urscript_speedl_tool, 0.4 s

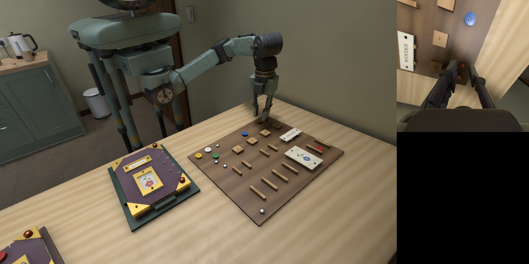R 200 409 662, 0 100 0, -79 0 62, 26. Base. Camera 1324, -6 58 81, 100 10 0

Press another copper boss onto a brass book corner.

speedl(in_tool([-0.001, 0.000, 0.053, 0.00, 0.00, 0.00]), a=5)
rq_move(200)
set_base([0.000, 0.000, 0.000])
